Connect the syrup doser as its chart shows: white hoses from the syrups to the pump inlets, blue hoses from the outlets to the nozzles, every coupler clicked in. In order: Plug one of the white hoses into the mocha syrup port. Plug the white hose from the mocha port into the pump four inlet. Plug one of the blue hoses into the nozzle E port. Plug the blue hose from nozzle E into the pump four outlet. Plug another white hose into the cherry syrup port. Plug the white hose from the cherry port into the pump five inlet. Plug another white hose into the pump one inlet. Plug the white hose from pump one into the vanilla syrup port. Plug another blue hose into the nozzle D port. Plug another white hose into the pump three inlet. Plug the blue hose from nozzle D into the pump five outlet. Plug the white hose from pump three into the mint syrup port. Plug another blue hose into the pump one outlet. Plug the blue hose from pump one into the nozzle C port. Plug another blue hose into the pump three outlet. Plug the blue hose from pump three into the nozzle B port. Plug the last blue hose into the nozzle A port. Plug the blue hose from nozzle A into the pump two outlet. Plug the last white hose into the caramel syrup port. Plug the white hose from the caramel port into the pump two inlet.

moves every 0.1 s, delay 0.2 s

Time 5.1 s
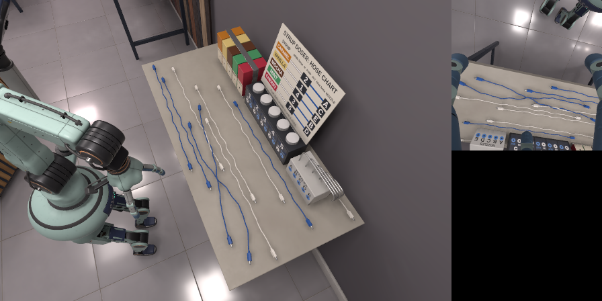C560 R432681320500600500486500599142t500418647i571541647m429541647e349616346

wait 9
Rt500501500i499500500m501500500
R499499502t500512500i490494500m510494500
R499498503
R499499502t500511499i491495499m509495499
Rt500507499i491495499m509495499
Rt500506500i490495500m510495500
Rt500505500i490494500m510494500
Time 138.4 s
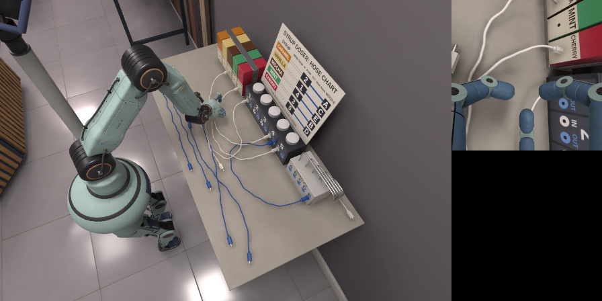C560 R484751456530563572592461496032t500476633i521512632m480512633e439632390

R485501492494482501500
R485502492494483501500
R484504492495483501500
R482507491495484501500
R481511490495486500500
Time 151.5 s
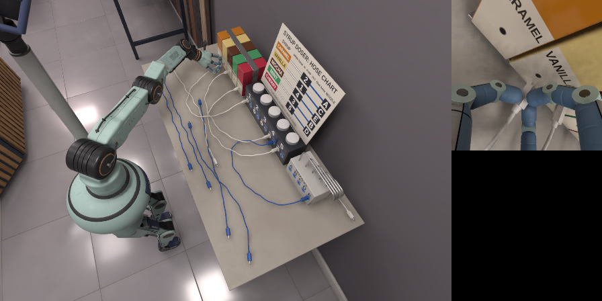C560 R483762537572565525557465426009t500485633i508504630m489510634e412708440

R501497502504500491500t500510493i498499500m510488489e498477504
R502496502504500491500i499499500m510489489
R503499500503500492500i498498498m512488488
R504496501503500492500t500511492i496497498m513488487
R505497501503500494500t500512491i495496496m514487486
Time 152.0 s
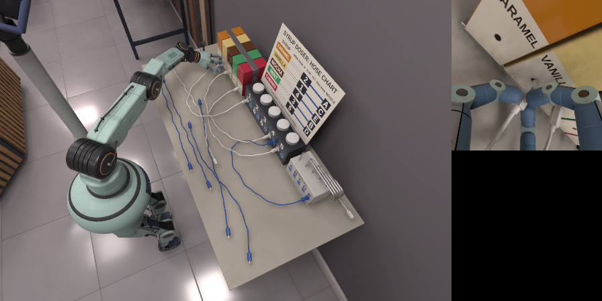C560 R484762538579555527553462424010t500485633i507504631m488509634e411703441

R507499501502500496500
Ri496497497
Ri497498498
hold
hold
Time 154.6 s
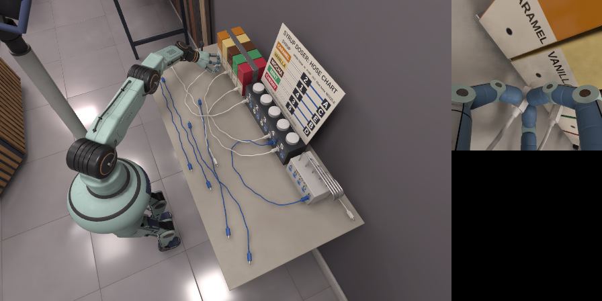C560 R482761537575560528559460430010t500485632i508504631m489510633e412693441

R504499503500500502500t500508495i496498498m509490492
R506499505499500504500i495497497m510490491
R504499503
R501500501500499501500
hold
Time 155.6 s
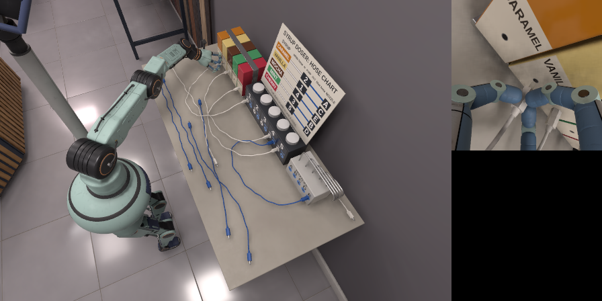C560 R483761538571565527561461431009t500485633i507503630m488510633e413700441

R504503499
R504502499
R503501501501501497500
R502499502503501493500
R502498502504500491500t500509494i496498497m512490490
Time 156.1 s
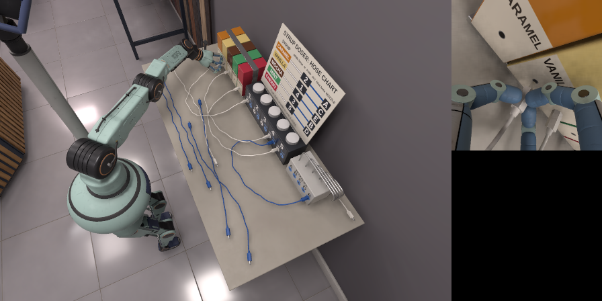C560 R485762538571565527561462430009t500485633i507503630m488510633e413705440

R503498501504499490500t500510493i495497497m513490489
R504499501504500491500t500511492i494497495m515489487
R505500502503500493500i495497496
R506499502503500495500
R507499502502500496500i496497498
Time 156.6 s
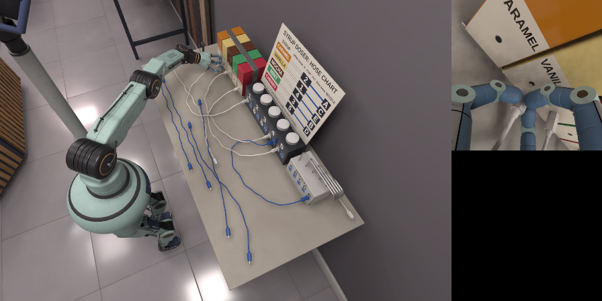C560 R485761539580551530554458427008t500485632i505503628m487510633e412700441

R507499502501500497500
hold
Ri497498500
hold
hold
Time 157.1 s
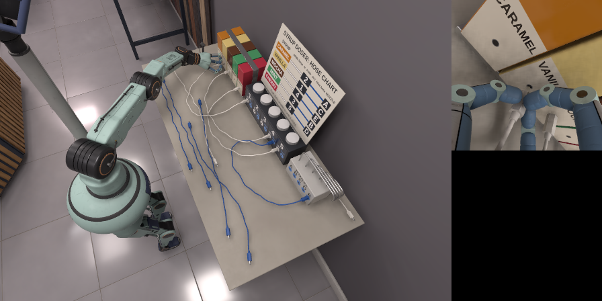C560 R486760539582547531553457427008t500485632i505502627m487510633e411703441

hold
hold
hold
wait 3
R500501499t499510494i497499500
R495501497i498499500m514489488
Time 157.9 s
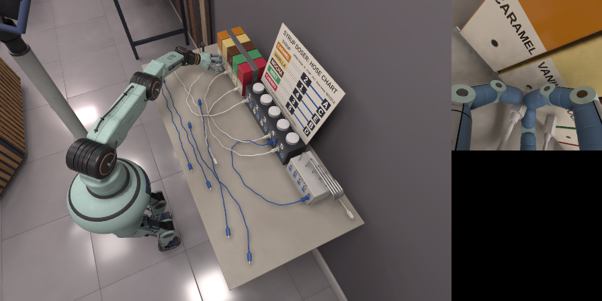C560 R486760539583547531552457427008t500486632i505502628m487510633e411703441

R490500496t499508495i500501501m512490490
R488499495t500506496i502502502m510491491
R492499496
Rm510490491
hold
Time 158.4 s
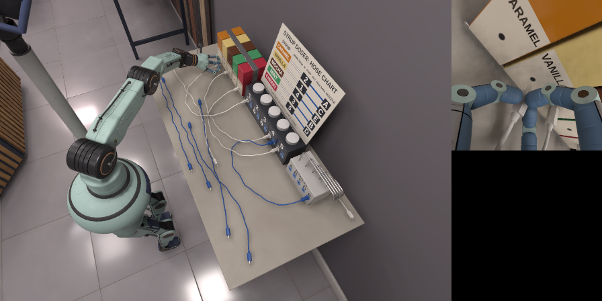C560 R483760537583546532552457427009t500486632i507504630m488511633e410695441

hold
R492498497500500501500
R483496493499500502500t500505497i499499499m508490492
R474495489498500504500
R470497487497500506500t500507496i497498498m509489491
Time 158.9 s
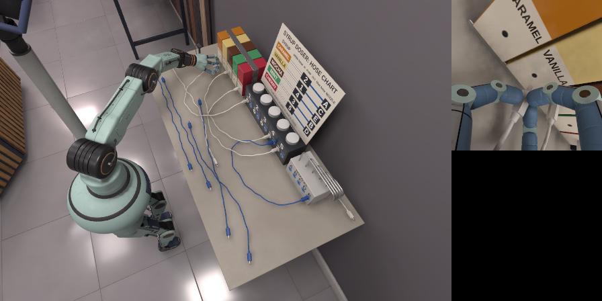C560 R480760536582547532553457427010t500486632i508504631m489511633e410692441

R474506489496500507500i496498497m510489490
R480516492496500507500t500508495i495498497
R490519496t500507496i497499498m509489491
R497514499499501502500t500505497m507492494
R500508500t500502499i499500500m503497498
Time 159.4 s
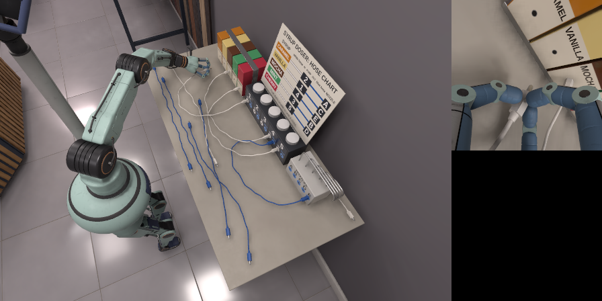C560 R467764530577557529557459429009t500486632i507504630m489511633e405680441

R500501500t500499500i501501500m499501500
R500498499t500497500i503502500m497502500
Rt500494500i505503501m495503500
R500498500t500490500i511506502m491503500
R500497500t500493500i511506502m493501499
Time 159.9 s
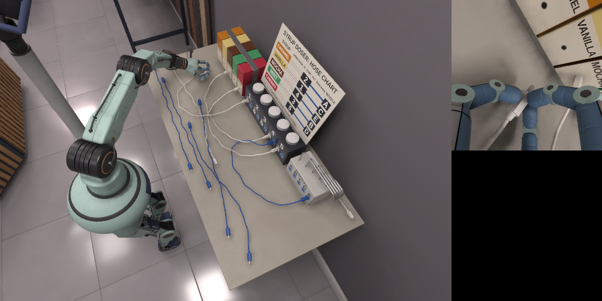C560 R467766530577558528557459429013t500484633i509505630m487512633e405682441

R499490500m495499499
R498484500
R492485500499504504500i502501501
R487490499498509508500
R485495500497512511500
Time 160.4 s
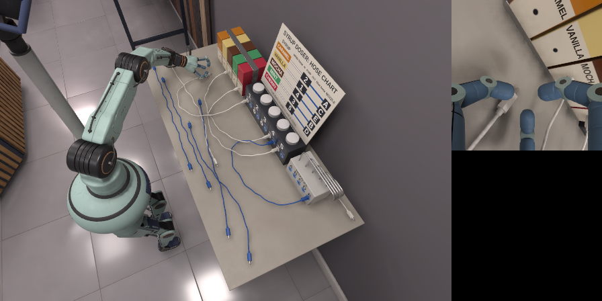C560 R466761530577558528557459429032t500476632i520511632m480513632e405678441

R487498500498514512500
R488499499498514512500
R488500499499511510500
R492500500500506506500
hold
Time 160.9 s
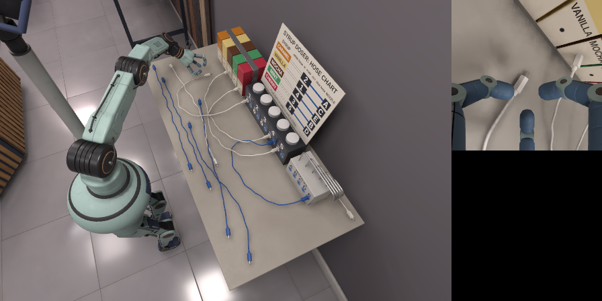C560 R459760529567574508547466418032t500476633i520512633m479512632e402684443

R500500499
hold
hold
R501500499500497500500
R501500497499494500500
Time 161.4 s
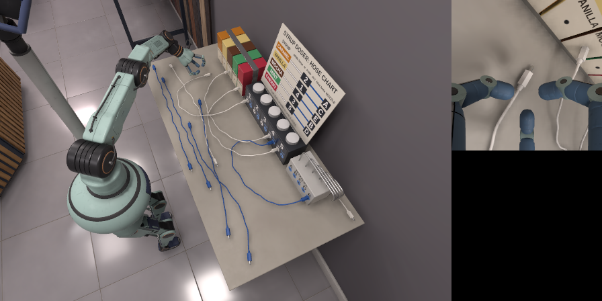C560 R457760529565576506545468417032t500476633i520512633m479512632e402687443

R501500495500491500500
R500500495500490500500
R500499496500494500500
R500500499500498500500
hold
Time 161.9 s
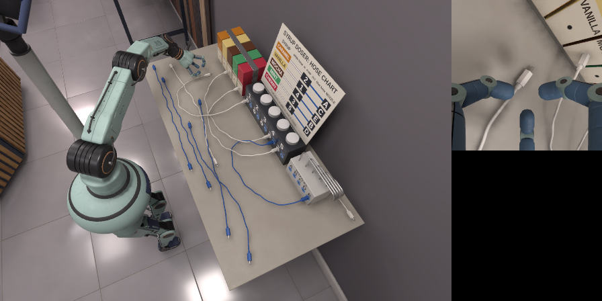C560 R458760527564575514555467424032t500476633i520512633m479512632e403676441

hold
R506504500499499503500
R513508500499497506500
R518512501498496509500
R518514502498495510500
